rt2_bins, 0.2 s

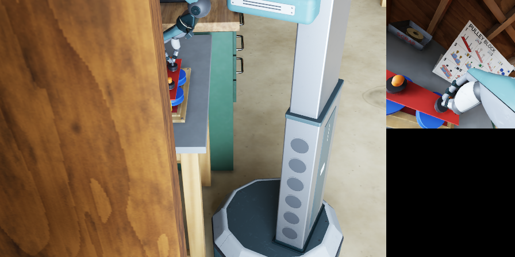R 413 78 977, 0 0 -100, 99 17 0, 0, tips 14 38 123, 22 45 122, 6 62 125. Base. Camera -408 1299 1847, 40 -66 -63, -87 -48 -6

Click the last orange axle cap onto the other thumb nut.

0 128 128 127 128 128 128 255 128 128 128 127 127 128 128 127 127 128 128 128
